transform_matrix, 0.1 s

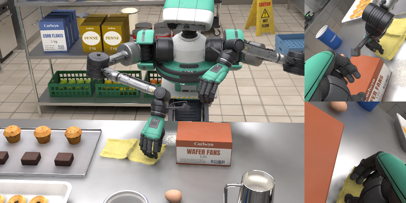R 567 -122 22, 1 -2 -100, 95 -30 2, 27, tips 15 25 124, 21 68 125, 4 67 125, -12 68 122, -27 70 109. L 448 67 197, 9 -10 -99, -73 67 -14, 26, tips 15 -26 124, 21 -67 125, 4 -68 125, -13 -68 122, -27 -70 109. Camera 1702 -12 872, -87 -9 -48, -8 100 -4
right matrix: 0.300 0.954 0.013 0.567 0.954 -0.300 -0.018 -0.122 -0.013 0.018 -1.000 0.022; gripper: 0.027; thumb: 0.015 0.025 0.124; index: 0.021 0.068 0.125; middle: 0.004 0.067 0.125; ring: -0.012 0.068 0.122; little: -0.027 0.070 0.109
left matrix: -0.673 -0.734 0.094 0.448 -0.740 0.666 -0.099 0.067 0.010 -0.136 -0.991 0.197; gripper: 0.026; thumb: 0.015 -0.026 0.124; index: 0.021 -0.067 0.125; middle: 0.004 -0.068 0.125; ring: -0.013 -0.068 0.122; little: -0.027 -0.070 0.109

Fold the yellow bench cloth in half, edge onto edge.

right matrix: 0.300 0.954 0.014 0.567 0.954 -0.300 -0.018 -0.122 -0.013 0.018 -1.000 0.019; index: 0.021 0.067 0.125; little: -0.027 0.071 0.109
left index: 0.021 -0.068 0.125; ring: -0.013 -0.067 0.121
